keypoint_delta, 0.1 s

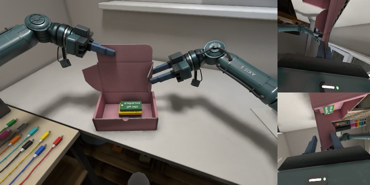R 53 268 412, -91 42 -1, 1 1 -100, 47. L -90 180 423, 94 34 1, -2 2 100, 2. Base. Head 0 40. Camera 422, 0 64 77, 100 0 0

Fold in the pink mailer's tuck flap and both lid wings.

R477508509501501496501501505 L501502500500500496500500505 B500500500
